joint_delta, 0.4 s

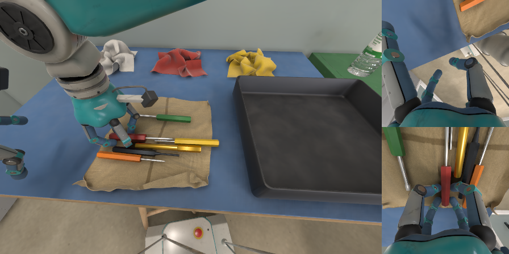R joints 76 -5 -87 64 76 -75 -39, 355 113 14, -2 0 -100, -57 82 1, 27, tips 0 -20 124, 21 0 124, 0 20 124, -20 0 124. L joints 57 65 -82 141 -117 78 8, 258 238 78, 0 -1 -100, 13 -99 0, 24, tips 0 19 123, 96 0 108, 0 -19 124, -96 0 109. Torso joints 491. Base. Head -9 52. Camera 151 -11 277, 61 -9 -78, -15 -99 0

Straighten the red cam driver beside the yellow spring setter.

R499499499499501500499474t500525486i467500479m500467478r533500479 L500500500500500500500501t500500500i500500500m500500500r499500500 B500500500
